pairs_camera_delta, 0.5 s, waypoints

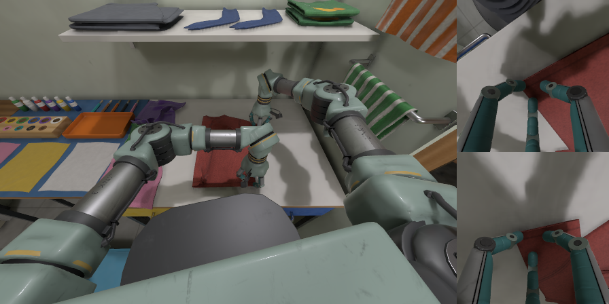R 156 -134 793, 0 61 79, -95 24 -18, 38, tips 0 -27 146, 24 13 146, -24 13 146. L 92 108 607, 0 61 79, -100 1 -1, 29, tips 0 22 146, 19 -11 146, -19 -11 146. Base. Head -12 52. Camera 1312, 0 -61 -79

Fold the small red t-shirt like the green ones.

R: position x=+0 y=+1 z=+1 rotation rx=-0.1 ry=+0.0 rz=+0.0 grip=-14 thumb thumb_x=+0 thumb_y=+7 thumb_z=+0 index index_x=-7 index_y=-4 index_z=+0 middle middle_x=+7 middle_y=-4 middle_z=+0 | L: position x=+0 y=+1 z=+1 grip=-13 thumb thumb_x=+0 thumb_y=-8 thumb_z=+0 index index_x=-5 index_y=+3 index_z=+0 middle middle_x=+7 middle_y=+4 middle_z=+0 | base forward=+0 left=+0 turn_left=+0.0 | head pan=+0.1 tilt=+0.0
